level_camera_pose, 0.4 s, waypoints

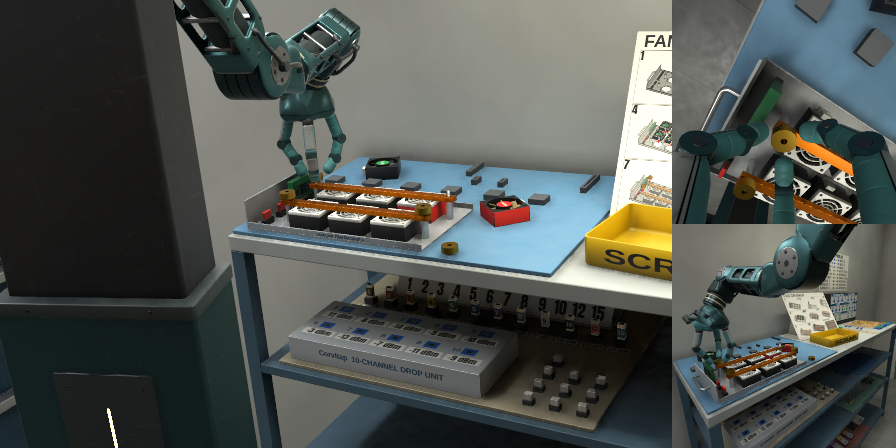R -88 486 1593, 0 100 -1, 87 -1 -49, 33, tips 0 -25 152, 22 13 152, -22 12 152. Base. Camera 1444, -4 35 94, 99 11 0
R478621648500600499587499451033t500500500i500500500m500500500 B500500500

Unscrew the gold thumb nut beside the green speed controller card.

R478622648500600499514499401033
